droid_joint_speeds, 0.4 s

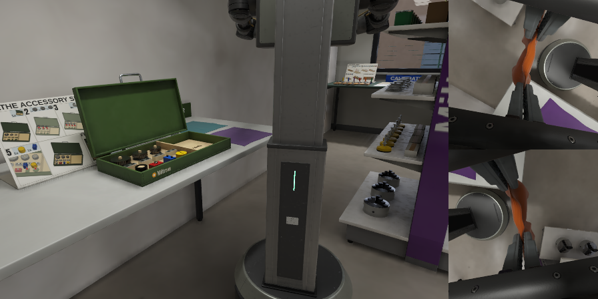R joints 81 13 -103 108 -70 -16 93, 431 -44 213, 5 15 -99, 100 0 5, 6. L joints 81 14 -102 109 -71 -17 93, 430 47 214, 5 -16 -99, -100 1 -5, 4. Torso joints 945. Base. Camera -1207 -43 391, 91 28 -30, 29 -96 -2

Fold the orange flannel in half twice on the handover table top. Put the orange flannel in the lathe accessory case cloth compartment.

[0.00, 0.00, 0.00, -0.01, 0.00, 0.00, -0.01, 0.94, 0.00, 0.00, 0.00, 0.00, 0.00, 0.00, 0.02, 0.99, 0.000, 0.000, 0.000, 0.509]
